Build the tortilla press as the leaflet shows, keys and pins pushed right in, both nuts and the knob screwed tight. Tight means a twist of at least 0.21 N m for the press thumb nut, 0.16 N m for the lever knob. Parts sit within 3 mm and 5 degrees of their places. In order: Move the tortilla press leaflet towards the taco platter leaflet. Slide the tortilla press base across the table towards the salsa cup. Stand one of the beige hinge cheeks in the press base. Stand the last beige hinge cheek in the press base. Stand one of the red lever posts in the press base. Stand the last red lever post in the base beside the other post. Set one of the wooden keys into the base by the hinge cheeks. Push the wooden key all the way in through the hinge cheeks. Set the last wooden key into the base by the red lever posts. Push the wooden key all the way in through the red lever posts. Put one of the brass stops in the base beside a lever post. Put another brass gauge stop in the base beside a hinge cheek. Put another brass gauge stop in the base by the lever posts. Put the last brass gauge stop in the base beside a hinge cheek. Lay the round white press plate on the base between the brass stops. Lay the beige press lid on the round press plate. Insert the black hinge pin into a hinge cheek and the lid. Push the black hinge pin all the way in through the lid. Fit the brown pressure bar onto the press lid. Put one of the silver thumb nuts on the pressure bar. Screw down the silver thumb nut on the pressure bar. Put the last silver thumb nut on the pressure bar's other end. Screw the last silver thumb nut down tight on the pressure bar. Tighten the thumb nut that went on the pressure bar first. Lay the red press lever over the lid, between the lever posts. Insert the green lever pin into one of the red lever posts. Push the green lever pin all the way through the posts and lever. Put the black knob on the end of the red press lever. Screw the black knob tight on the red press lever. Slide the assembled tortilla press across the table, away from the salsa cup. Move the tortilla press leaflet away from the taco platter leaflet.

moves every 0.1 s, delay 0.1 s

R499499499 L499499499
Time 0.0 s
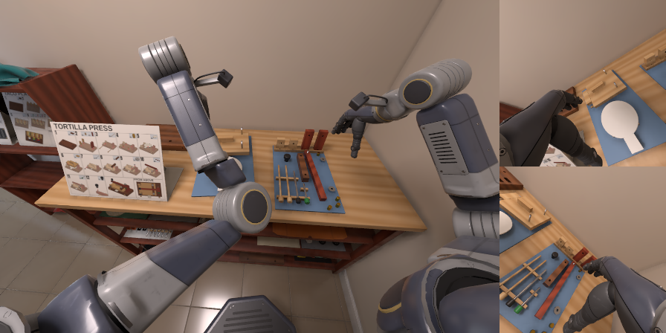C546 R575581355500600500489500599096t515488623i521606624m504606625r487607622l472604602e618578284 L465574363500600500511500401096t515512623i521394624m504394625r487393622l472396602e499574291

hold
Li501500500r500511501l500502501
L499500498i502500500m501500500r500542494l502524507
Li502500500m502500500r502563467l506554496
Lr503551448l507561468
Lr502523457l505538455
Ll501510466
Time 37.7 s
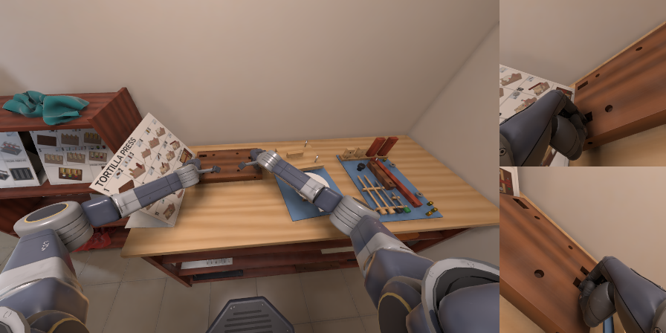C546 R507651395493597524474475593000t521544581i517547624m506544575r490540566l478538559e575607302 L442651377494597523527524407000t521456581i517451625m506456574r490460566l478461560e401589282

R505500472 L506499471e493503491
R506500471 L507499470e493501492
R506500470i502486495 L507499470
R506500469i502487495e511509485 L507499469i502511496
R506500468i500485494 L507500468
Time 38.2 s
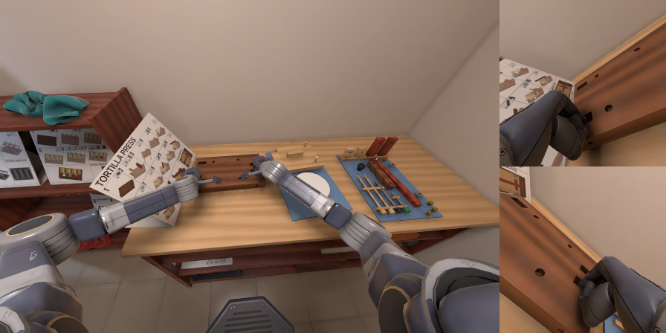C546 R510651381493597524474475593000t521544581i522548625m506544575r490540566l478538559e582614293 L445651363494597524527524407000t521456581i517452625m506456574r490460566l478461560e396590276

R505500468i498487494 L508499468
R506500469 L507499469e495503491
R506500469 L507500469e495502491
R506500469 L507499469e496504490
R505500470 L507499469e496505490
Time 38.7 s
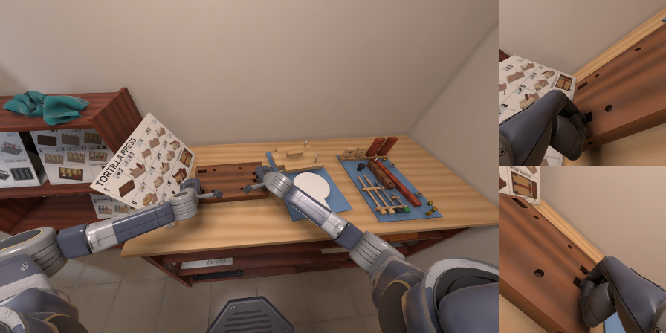C546 R513652367493597524474475593000t521544581i517548625m506544575r490540566l478538559e586620281 L448651349494597524527524407000t521456581i517452625m506456574r490460566l478461560e393593269

R505500470 L506499470e497504491
R505499471 L506500471e497504491
R505499473i502486494 L506500472e498504492
R505500474 L506499473e498504493
R504499475 L506499474i502511495e499503494
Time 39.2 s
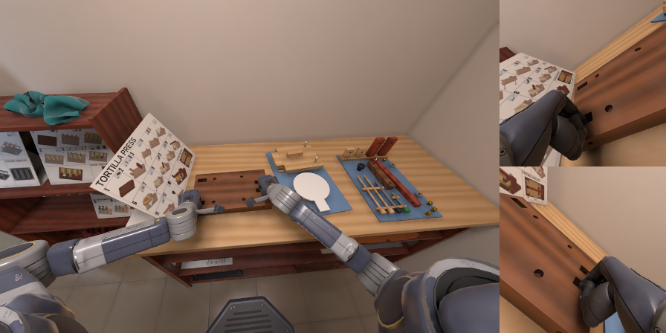C546 R516651354493597524474475593000t521544581i520548625m506544575r490540566l478538559e588626269 L451651336494597524527524407000t521456581i517452625m506456574r490460566l478461560e391595264

R503499476 L505499476
R503500478 L505499478i502512495
R503500480e504501489 L505500479i502512494
R503500482i500488495 L504499482
R502500484 L504499484i502513494
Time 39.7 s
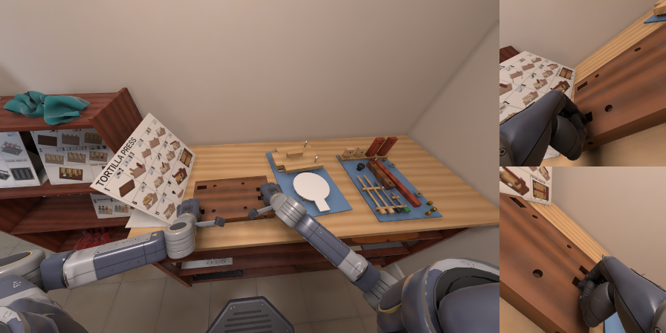C546 R518651346493597524474475593000t521544581i518547624m506544575r490540566l478538559e589627261 L453651327494597523527524407000t521456581i519453624m506456574r490460566l478461560e390597261

R502499487 L504499488i500509497
hold
Li501511496
hold
Li502510496
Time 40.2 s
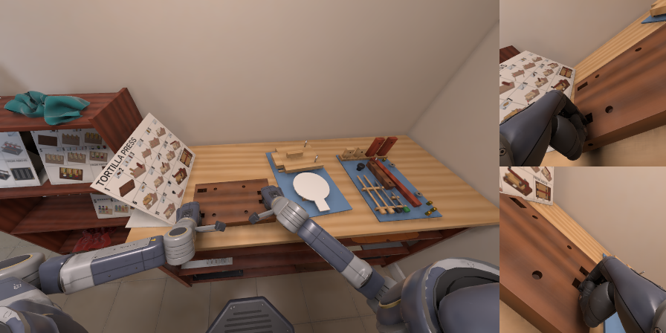C546 R518651343493597524474476593000t521543580i518544623m506544575r490540566l478538559e590627260 L453651325494597523527524407000t521456580i518455624m506456574r490460566l478461560e390597260

Rt500501500
R500499498
R500499501 L502499500
R500497503 L501497503
R500492502i501493497 L501491503
R500487501i501495498 L501485501e499493506
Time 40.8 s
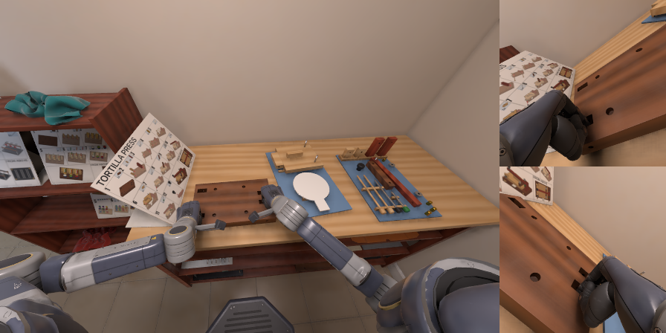C546 R518651345493597523473476593000t521543581i518542622m506544575r490540566l478538559e589627261 L453651326494597523527524407000t521456580i519457623m506456574r490460566l478461560e390597261

R501483500i500498499 L500480500
R501478499i499502501 L500475500i499501500
R504470498i499503501 L500467499i498495502
R510465494 L500459499i499498501e499485510
R525470486498501499500i500502501 L501456499i500498501
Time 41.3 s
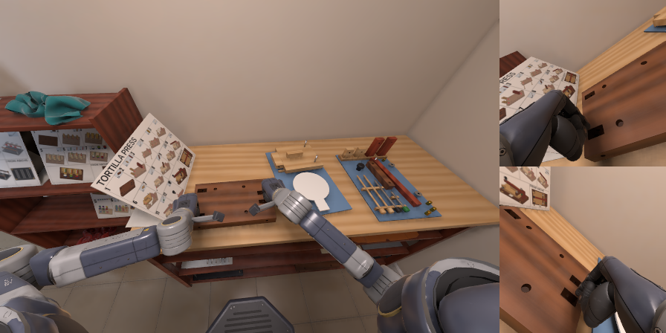C546 R519638345493597523473476593000t521543580i518544623m506544575r490540566l478538559e591625268 L453636327494597523527524407000t521456580i518455623m506456574r490460566l478461560e389591265

R538478479496503499500 L501459499i500497501
R546483476495504499500e522492476 L501468499
R548485475495503499500i499502501 L501478499
R548486474495503499500i499502501 L500489499
R547486474495503499500
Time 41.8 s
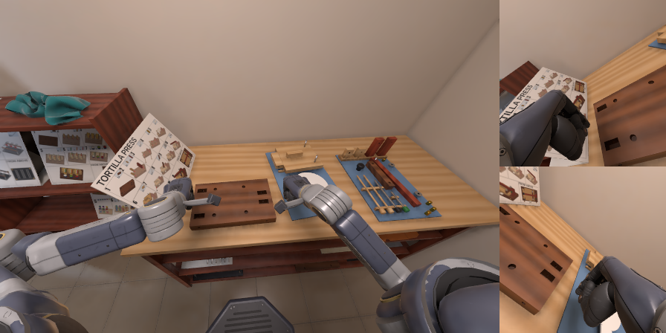C546 R541627334496598517478482596000t521544580i517546624m506544575r490540566l478538559e601621254 L453619327494597523526524407000t521456580i518454624m506456574r490460566l478461560e388587269

R548486474495503499500
R548486475495503499500
R548486475495503499500e514483467
R548486475494503499500e512484467
R548486475495503499500e492502479
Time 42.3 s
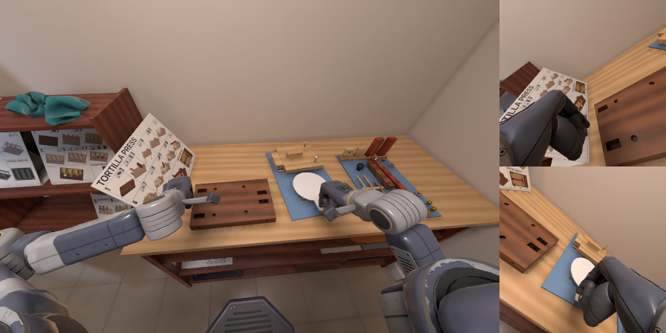C546 R567619321498600509483491598000t521544580i517548624m506544575r490540566l478538559e609614235 L453619327494597523526524407000t521456580i518454624m506456574r490460566l478461560e388587269

R547486475495503499500e477520495 L500499499
R543487476495503499500e481518505
R538489479496503499500e492508506
R529492484497502500500e499501504
R519495489497501500500e502499503
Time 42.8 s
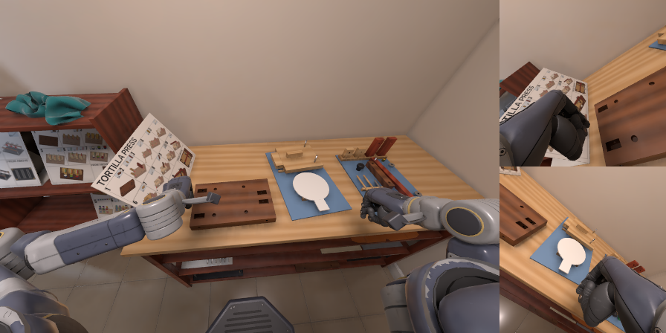C546 R590612309500600502488498599000t521544580i517548624m506544575r490540566l478538559e601620234 L453619327494597523527524407000t521456580i518454624m506456574r490460566l478461560e388587269

R510498495e503498502
hold
hold
R499499499
Li499497501
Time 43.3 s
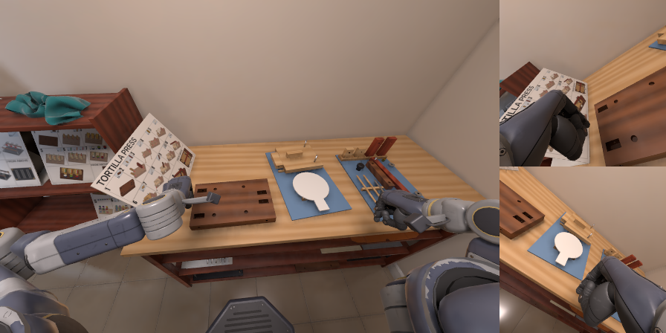C546 R594612307500600499489501599000t521544580i517548624m506544575r490540566l478538559e602620234 L453619327494597523526524407000t521456580i518454624m506456574r490460566l478461560e388587269

Lt499499509i499487503m499500507
Lt497512533i499472505m499495525
Lt495538543i501453502m499471545l501500500
Lt495555530i506454497m498448541
Lt497540512m500446524
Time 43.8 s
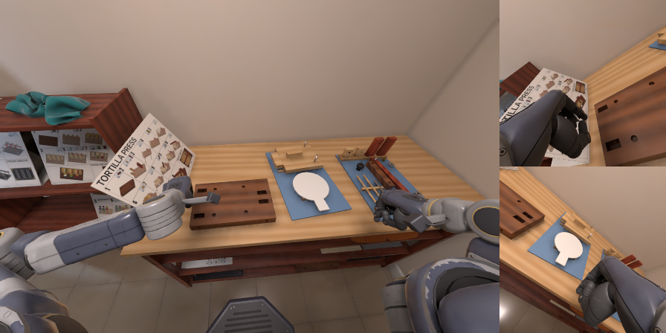C546 R594612307500600499489501599000t521544580i517548624m506544575r490540566l478538559e602620234 L453619327494597523526524407033t517478621i517417629m503442612r490460566l478461560e388587269

Lt499522499i505484496m503465506
Lt500508498m502484500
hold
hold
hold
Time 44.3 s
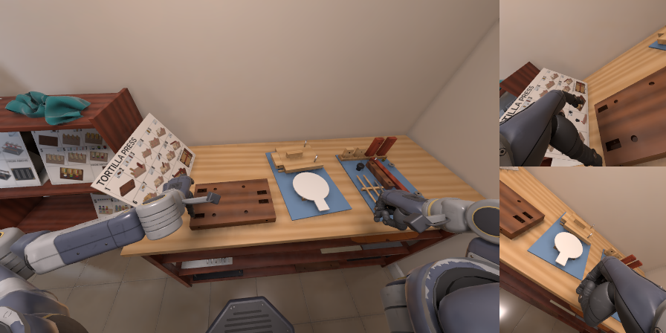C546 R594612307500600499489501599000t521544580i517548624m506544575r490540566l478538559e602620234 L453619327494597523526524407096t515512623i523396625m506394625r490460566l478461560e388587269

hold
B501496495
B503489486
B505481475
B507474464
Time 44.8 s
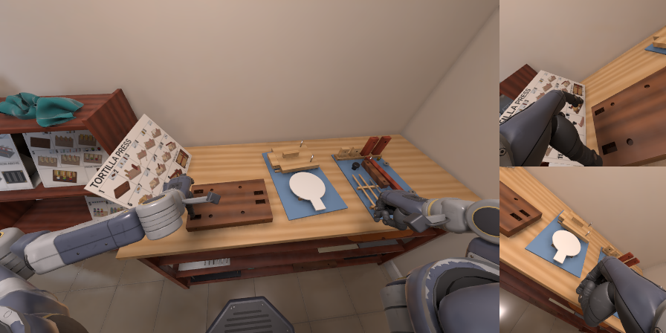C546 R595611307501600500489501599000t521544580i517548624m506544575r490540566l478538559e603620235 L454619327494597523527524407096t515512623i523396625m506394625r490460566l478461560e390587269

B509467455
B510460447
B511455440
B512450433
B513446428
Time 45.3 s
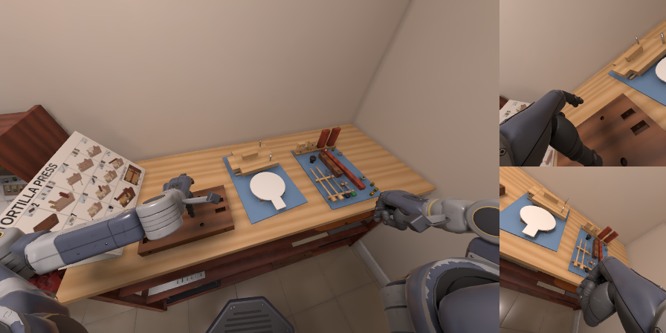C546 R594611307500600499489501599000t521544580i517548624m506544575r490540566l478538559e602620234 L454619327494597523527524407096t515512623i523396625m506394625r490460566l478461560e389587269

B513444425
B513442422
B513441421
B513442422
B513443424
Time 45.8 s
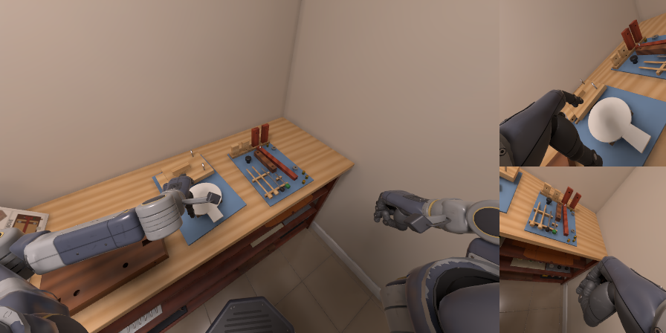C546 R594612307500600499489501599000t521544580i517548624m506544575r490540566l478538559e601620233 L453619327494597523526524407096t515512623i523396625m506394625r490460566l478461560e388587268

B513446427
B512450432
B511454439
B510459446
B508466454
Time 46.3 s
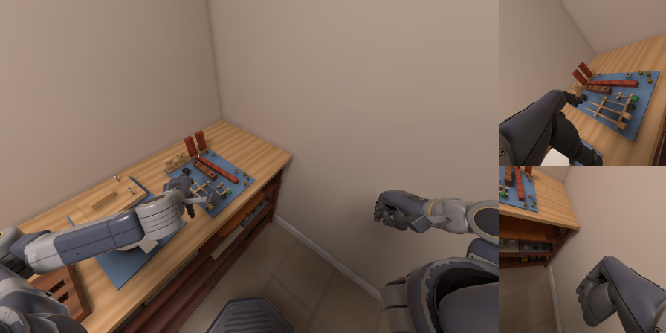C546 R594612307500600499489501599000t521544580i517548624m506544575r490540566l478538559e601620233 L453618327494597523526524407096t515512623i523396625m506394625r490460566l478461560e388587268

B507473463
B506480473
L497500499 B504487483
hold
hold
